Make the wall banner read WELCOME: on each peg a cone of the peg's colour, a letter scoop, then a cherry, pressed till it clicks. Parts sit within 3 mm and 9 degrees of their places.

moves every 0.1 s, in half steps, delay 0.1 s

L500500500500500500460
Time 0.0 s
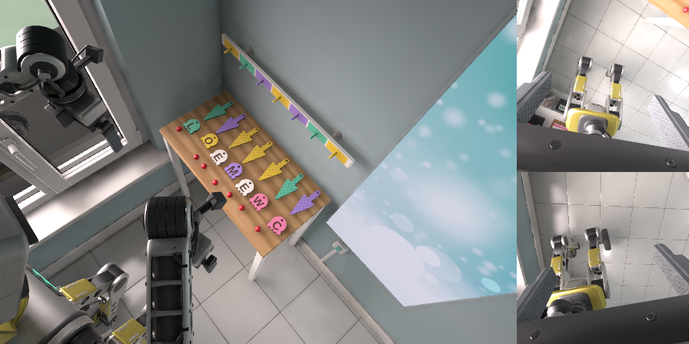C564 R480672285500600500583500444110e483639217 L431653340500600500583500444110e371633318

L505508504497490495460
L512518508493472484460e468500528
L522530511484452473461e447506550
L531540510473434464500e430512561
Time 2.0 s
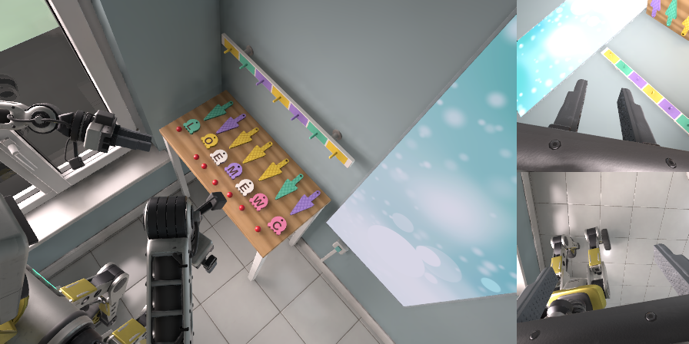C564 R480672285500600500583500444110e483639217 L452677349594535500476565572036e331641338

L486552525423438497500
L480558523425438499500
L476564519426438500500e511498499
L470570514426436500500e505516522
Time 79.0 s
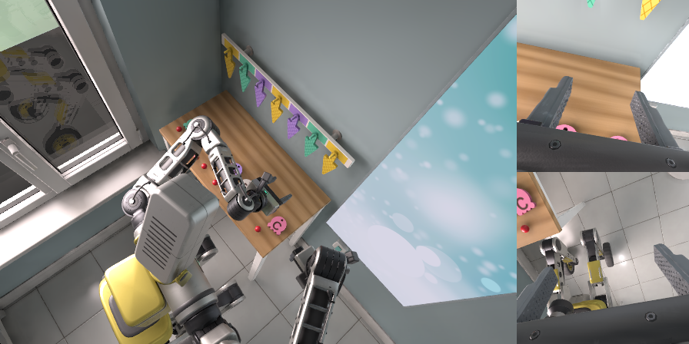C564 R552726280500600500555500416110e528693215 L540754355560562550564501423067e477729391

L446574499460498549500e462498527
L447578500460500549500e474528528
L451582502460500546500
L461582502463500541500
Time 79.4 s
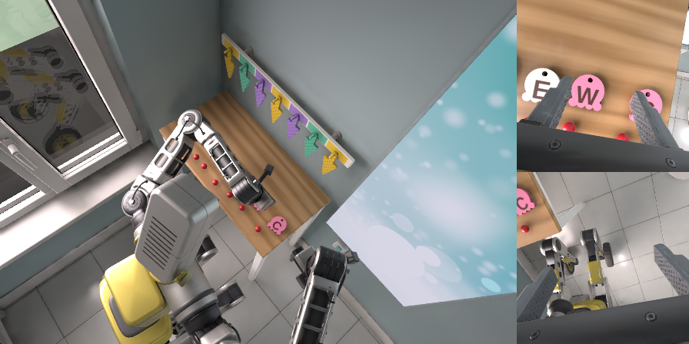C564 R552726280500600500555500416110e528693215 L529771355532591527563501423067e469729397

L472574499471500535500
L485554497481500525500
L493534498488500514500
L499516498
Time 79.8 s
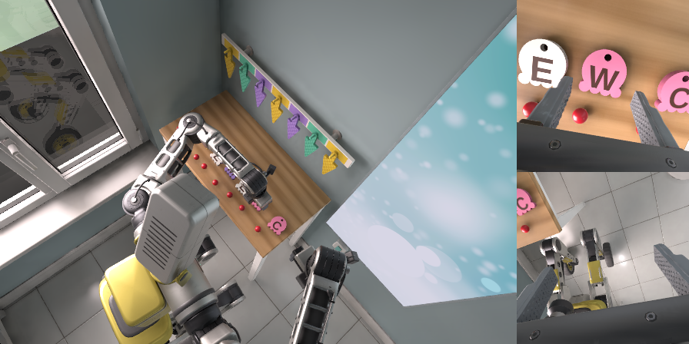C564 R552726280500600500555500416110e528693215 L524784355511599509563500423067e467739401

L500506500
hold
hold
L501512502
L502524503
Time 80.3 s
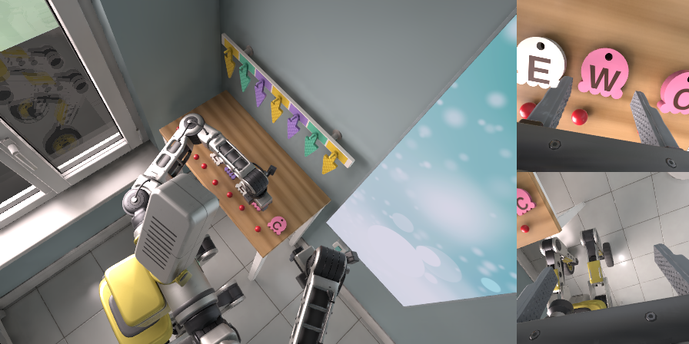C564 R552726280500600500555500416110e528693215 L524786355510599508563500423067e467741401

L504532505
L504532502
L503526500
L501516502
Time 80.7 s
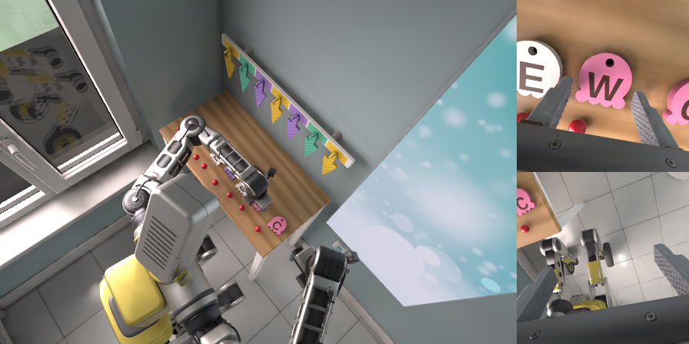C564 R552726280500600500555500416110e528693215 L525792356510599508563500423067e468744401

L501508502
L500504500
hold
L500500500
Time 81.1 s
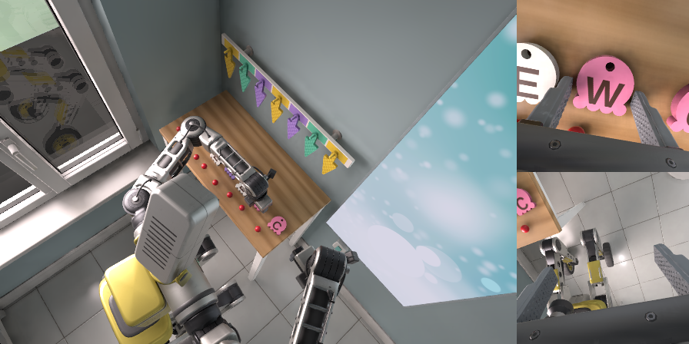C564 R552726280500600500555500416110e528693215 L525794356510599508563500423067e468745401

L500500500500502500460
L500500500500500500460
L500500500500500500490
L500500500500500500490
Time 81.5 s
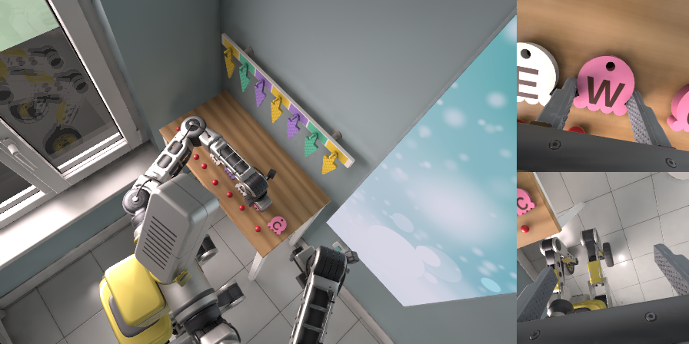C564 R552726280500600500555500416110e528693215 L525794356510599508563500423057e468745401

L500496500500500500490
L498474504
L495448514503500498500e487466503
L483428541511500489500
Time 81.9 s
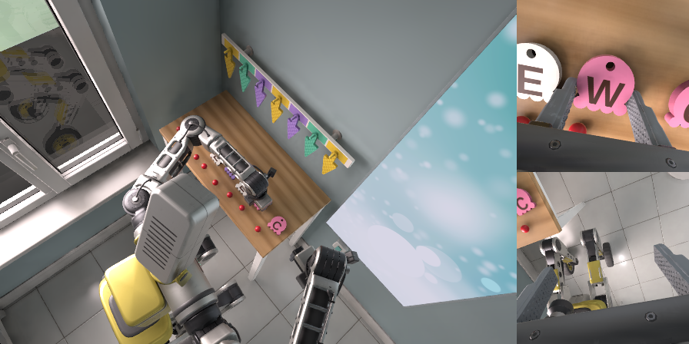C564 R552726280500600500555500416110e528693215 L525790356510599508563500422057e467744401

L470418569518500478500
L462424588522500473500
L461434596525498470500
L460444599528498468500
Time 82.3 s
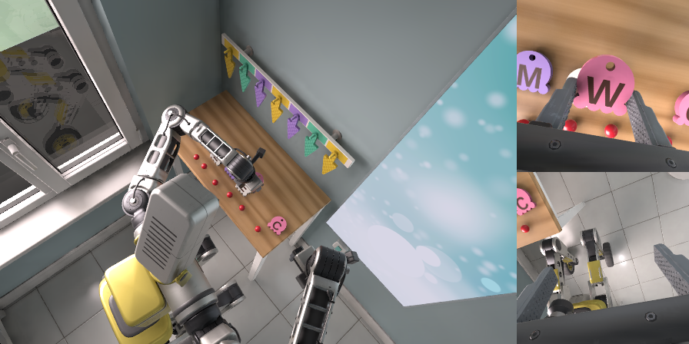C564 R552726280500600500555500416110e528693215 L518774372526594521563500423057e454737406

L459446600530500467500
L460448599531500465500
L460450599530498464500
L462452598530498464500
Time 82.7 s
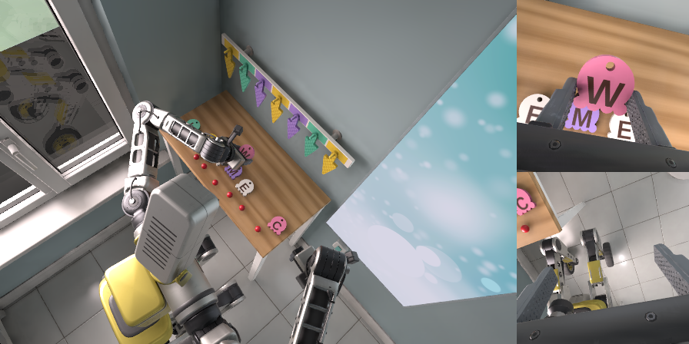C564 R552726280500600500555500416110e528693215 L510763393548578541564501423057e429739410

L462452598532500463500
L462452598532500463500
L460450599530500464500
L460448599530500464500
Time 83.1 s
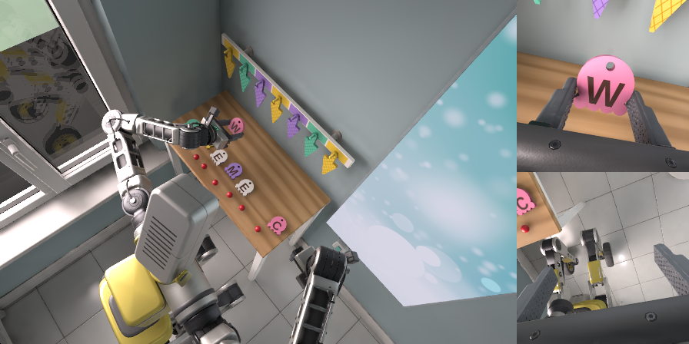C564 R552726280500600500555500416110e528693215 L501752414566551556564501423057e403747406

L459448597529498462500
L459446597529498462500
Re500498500 L460444599529500465500e452520461
L463442602528500468500e470518475
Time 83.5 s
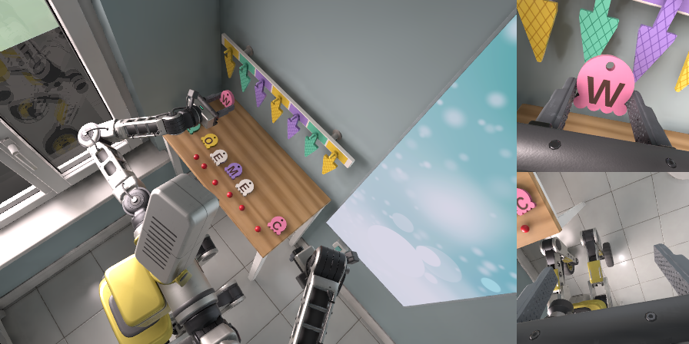C564 R552726280500600500555500416110e528693215 L493741436575518564565500424057e384752395

L464440601527500469500e491512489
L477444591520500474500
L489446580515500481500
L505462555508500491500
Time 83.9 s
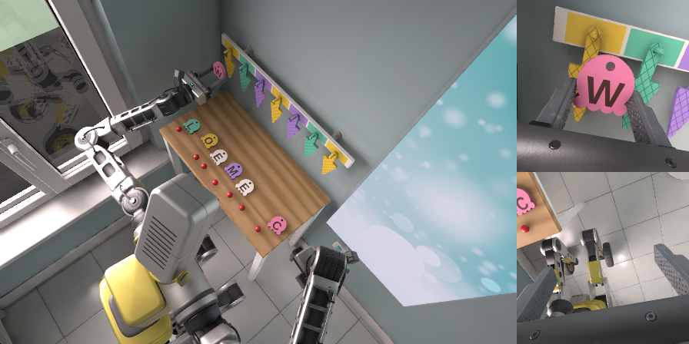C564 R552726280500600500555500416110e528693215 L486729456576492565565500424057e381755392

L512480531
L510490513
hold
hold
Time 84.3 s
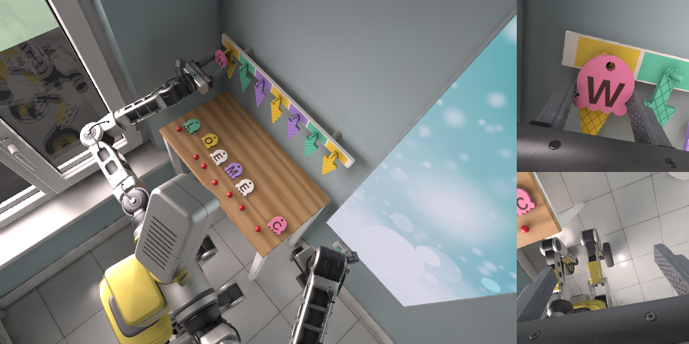C564 R552726280500600500555500416110e528693215 L488724463576488564565500424057e385753395

hold
hold
hold
L500502500
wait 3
L501500502
L504500505502500499500
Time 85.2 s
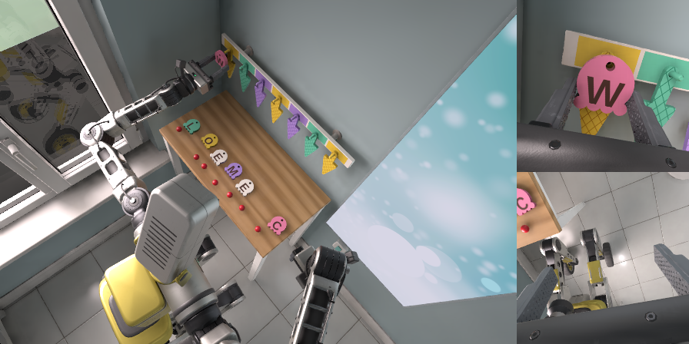C564 R552726280500600500555500416110e528693215 L488725463576489564565500424057e385753395

L508500507
L508500507
L508500507
L511500507
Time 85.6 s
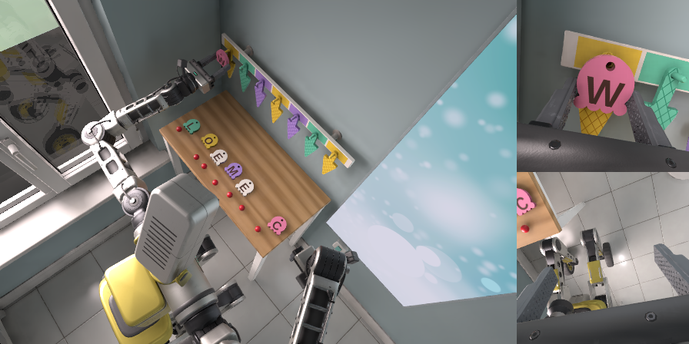C564 R552726280500600500555500416110e528693215 L489725464576488564565501424057e386753396

L511500507
L509500508
L509500508
L509500508
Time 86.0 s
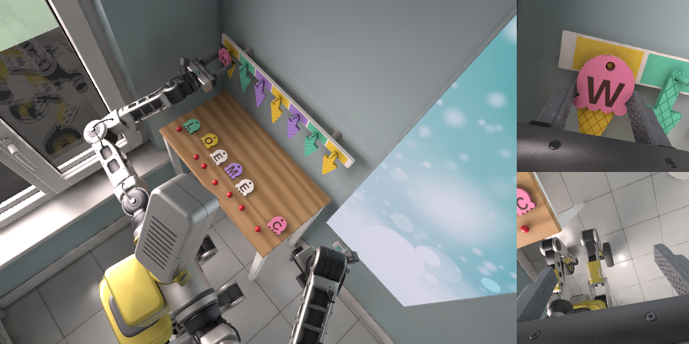C564 R552726280500600500555500416110e528693215 L491725465576488564565501424057e388752398

L508500507
L508502507
L508500507
L505500504
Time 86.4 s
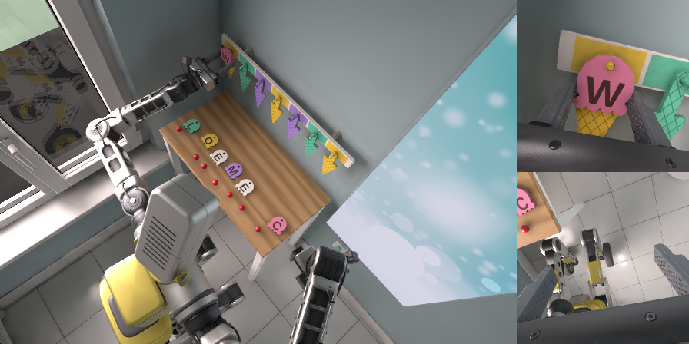C564 R552726280500600500555500416110e528693215 L493725467576488564565501424057e390752399

hold
hold
L500500500500500500510
hold
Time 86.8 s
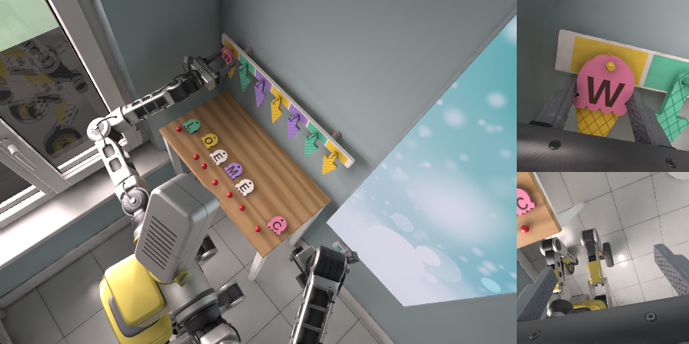C564 R552726280500600500555500416110e528693215 L493725468576488564565500424057e391751399

hold
hold
L492502493
L474504477498500501500
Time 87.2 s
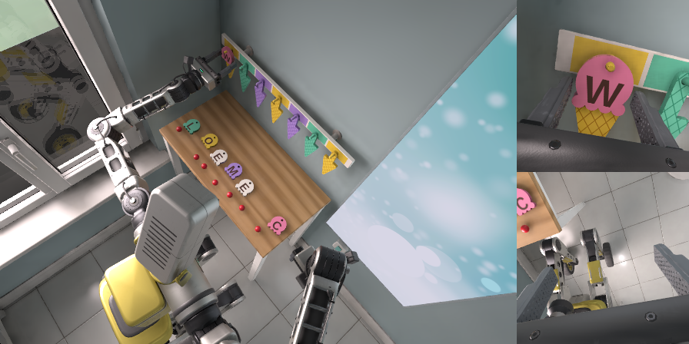C564 R552726280500600500555500416110e528693215 L493725467576488564565501424067e391751399

L458512456492500509500
L451530437482500522500
L457546422473500534500
L475558416466502541500
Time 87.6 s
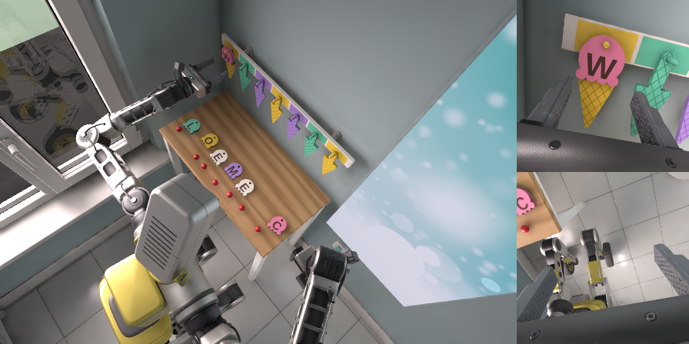C564 R552726280500600500555500416110e528693215 L485729457576502565565500424067e383753393

L489566415463502544500
L497568418463502547500
L501566423463500547500
L504564426463500547500
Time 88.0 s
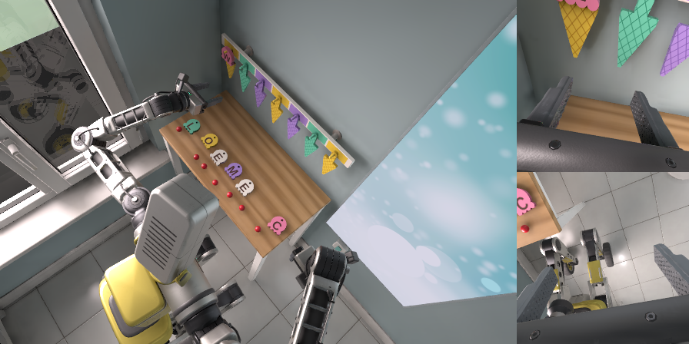C564 R552726280500600500555500416110e528693215 L482743439569542559564501423067e380752391

L505564428460500546500
L508564428460500546500
L508564428463500547500
L508564428463502547500
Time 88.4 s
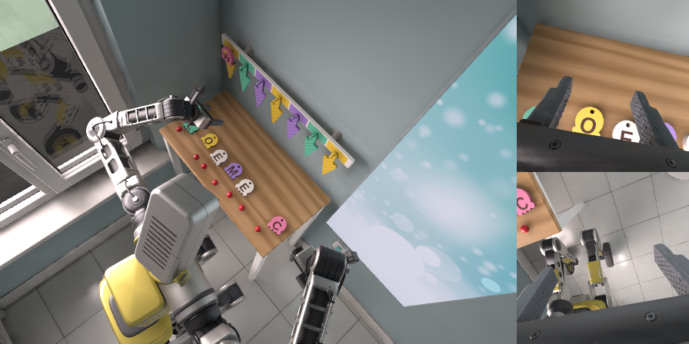C564 R552726280500600500555500416110e528693215 L483757423549577541563501423067e391749399

L506568429462502545500
L507574431463500544500e568492526
L508576435465500543500e566496523
L505574448470500536500
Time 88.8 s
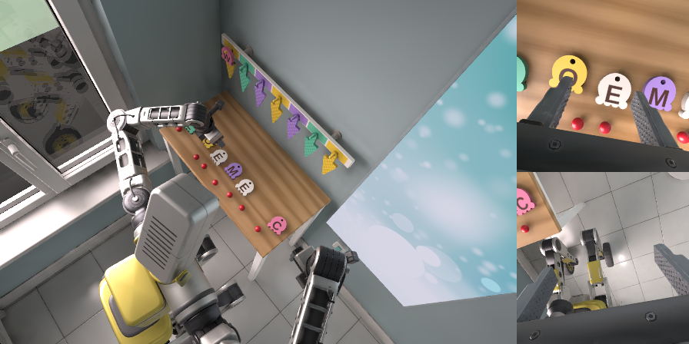C564 R552726280500600500555500416110e528693215 L485772408520597517562501422067e406748407

L501572462475500530500
L500554480482500519500
L501534492490500510500
L500514497
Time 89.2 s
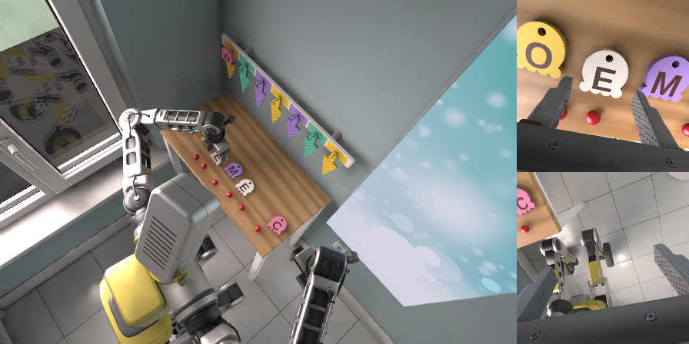C564 R552726280500600500555500416110e528693215 L485785401501600501562500422067e415750410

hold
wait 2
L500500500
L500504500
L500516500500502500500
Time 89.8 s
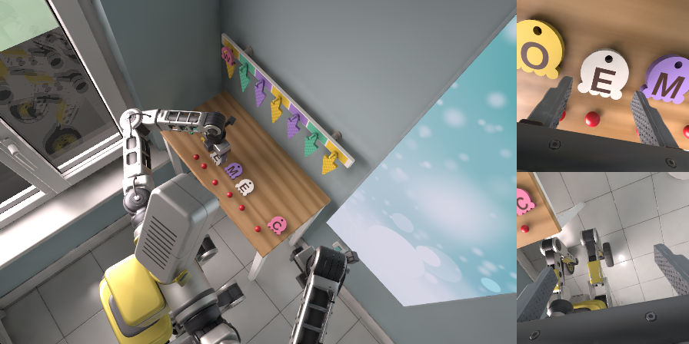C564 R552726280500600500555500416110e528693215 L485786401500600500562500422067e416750410

L500526500
L500532500
L498532501
L501524502
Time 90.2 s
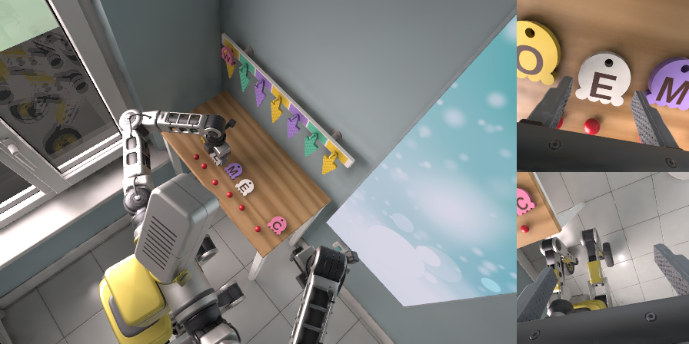C564 R552726280500600500555500416110e528693215 L485791401500600500562500421067e415751409

L501516502
hold
hold
L499500498500500500460
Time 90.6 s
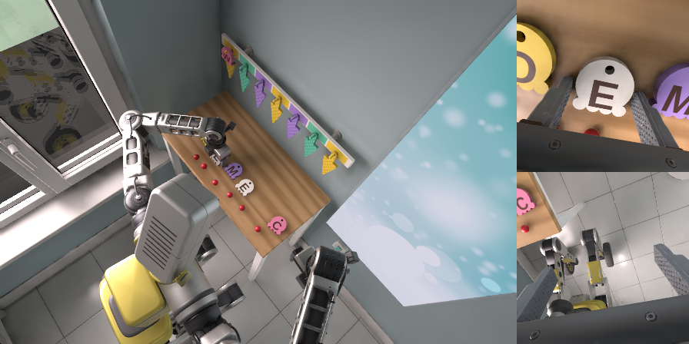C564 R552726280500600500555500416110e528693215 L485794401500600500562500421067e414752409

L499500498500500500460
L500500500500500500490
L500500500500500500490
L500500500500500500490
L501482502503500498500
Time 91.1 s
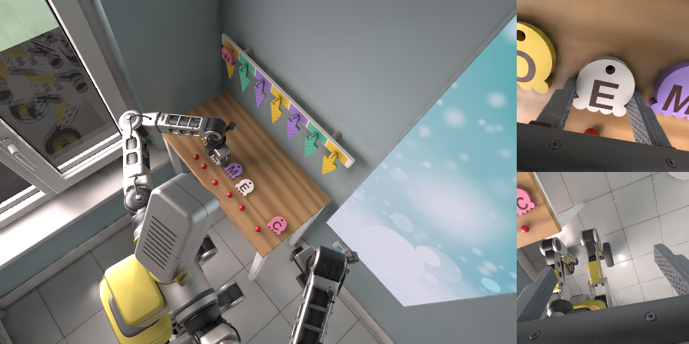C564 R552726280500600500555500416110e528693215 L485794401500600500562500421057e414752409

L502456506507500492500
L505428516517500479500
L510410530527500466500
L514406545535498457500
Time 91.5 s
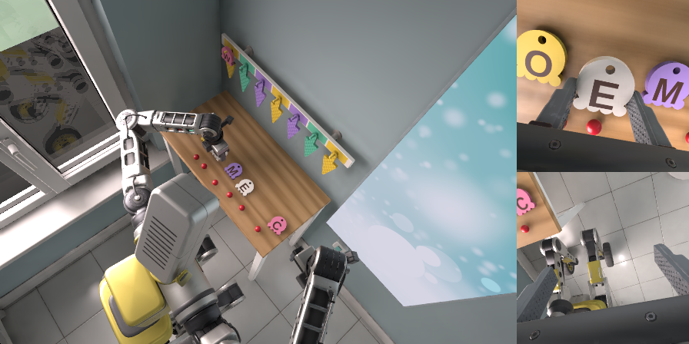C564 R552726280500600500555500416110e528693215 L486783404511599509562500421057e413751409

L516412553538498455500
L517418558540498454500
L517422561539500452500
L517424561539500452500
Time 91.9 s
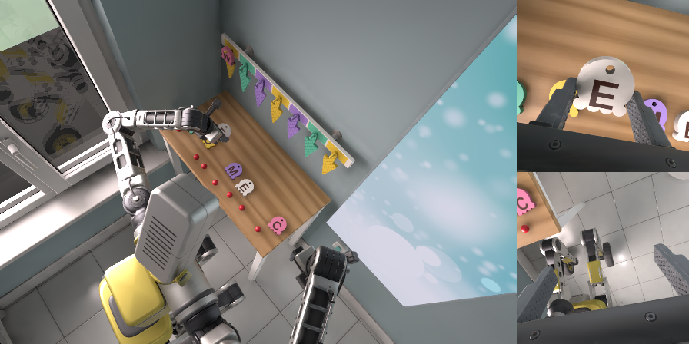C564 R552726280500600500555500416110e528693215 L489765415542583536563502422057e403749406

L515426559539498452500
L517426558539498452500
L517424561539500452500
L519420561539500452500
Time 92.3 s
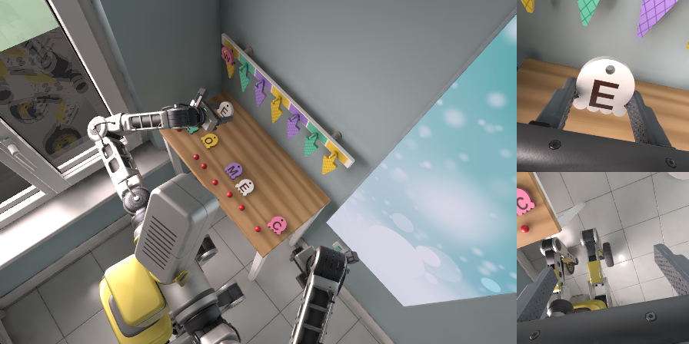C564 R552726280500600500555500416110e528693215 L493748428566551556564501423057e392749400

L521416562537500453500
L525420559532500457500
L529424554529500462500
L528446542520500474500
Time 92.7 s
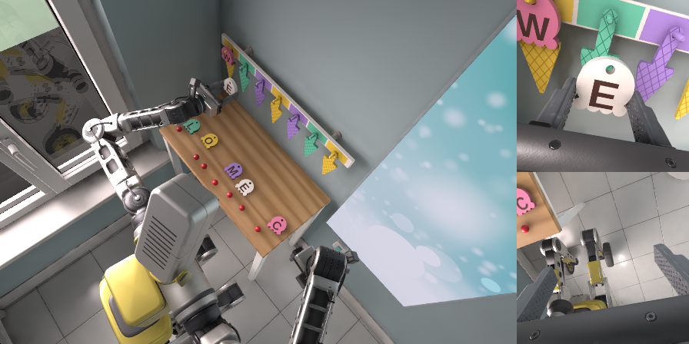C564 R552726280500600500555500416110e528693215 L498731441576512564564500424057e388749397

L523470530510500487500
L515486516
hold
hold
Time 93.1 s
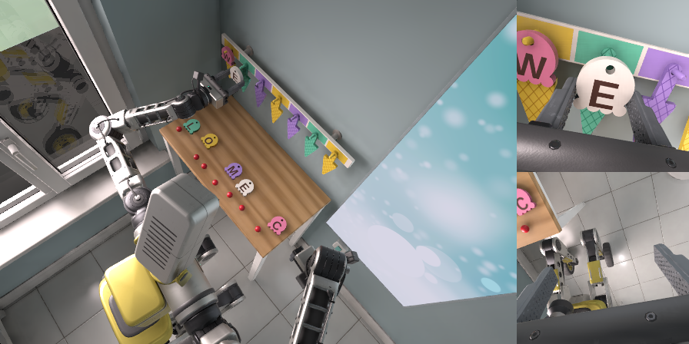C564 R552726280500600500555500416110e528693215 L502725446577500564564500423057e393750401

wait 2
L503500500
L506500505
L509500508
L509500508502500499500
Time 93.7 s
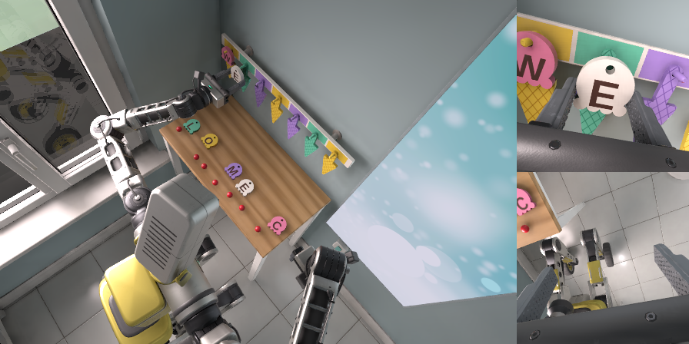C564 R552726280500600500555500416110e528693215 L503725447576500564564500424057e394750401

L508500507
L508500507
L509500508
L511500507
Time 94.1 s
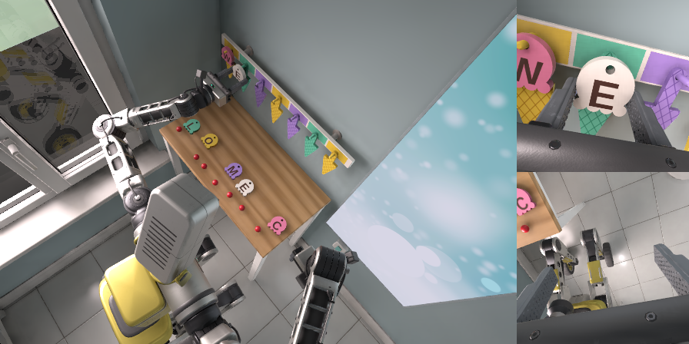C564 R552726280500600500555500416110e528693215 L504725449576499564564500424057e395750402

L511500507
L509502508
L509502508
L508500507
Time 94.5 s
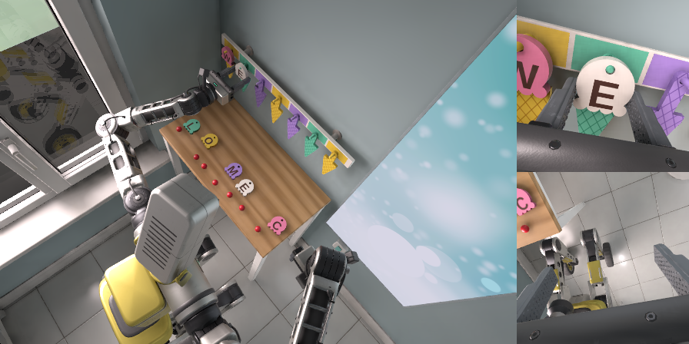C564 R552726280500600500555500416110e528693215 L506725450576499564564500424057e397750403

L508500507
hold
hold
hold
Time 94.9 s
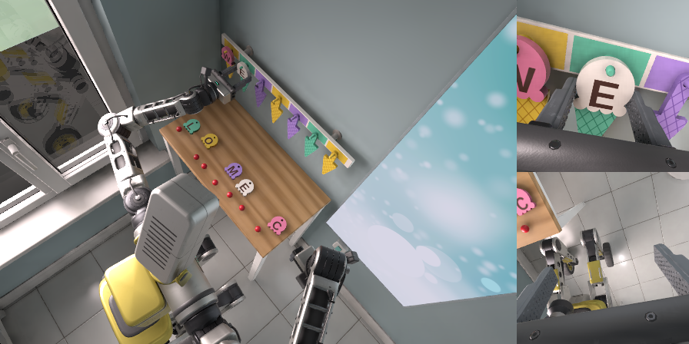C564 R552726280500600500555500416110e528693215 L508725451576499564564500424057e399750404

L500500500500500500510
hold
hold
hold
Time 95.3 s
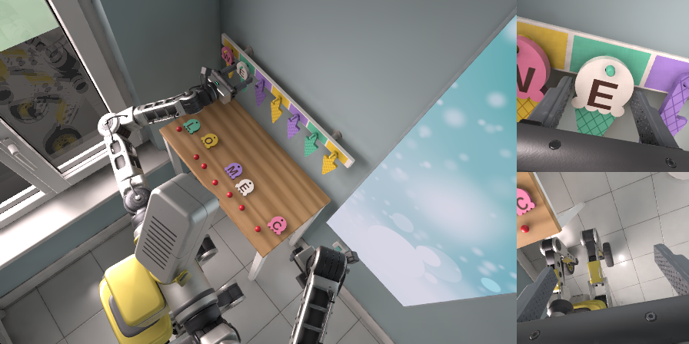C564 R552726280500600500555500416110e528693215 L508725451576500564564500424067e399750404

L492502493498500501500
L473506478496500505500
L449514464491498512500
L430532456478498524500
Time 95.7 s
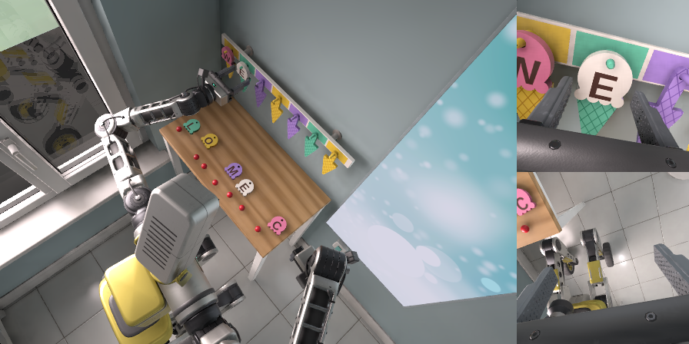C564 R552726280500600500555500416110e528693215 L504726448576503565565500424067e396750403

L420554456468500537500e450502471
L422566464462502545500e466504476
L428574475460502546500e480504488
L431576483460502549500
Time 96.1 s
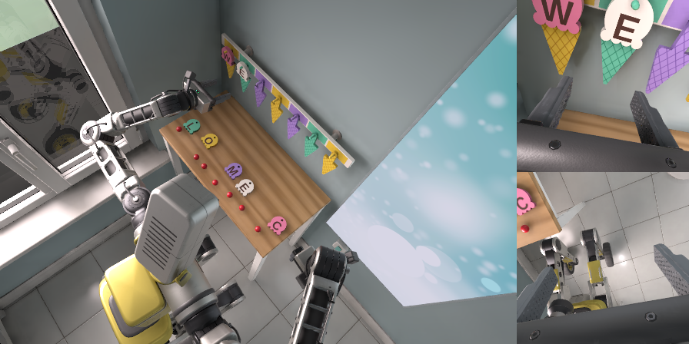C564 R552726280500600500555500416110e528693215 L487737440570538560565500424067e386750396

L435578487460500549500
L437578491460500549500
L438576492458500548500
L439578494458500548500
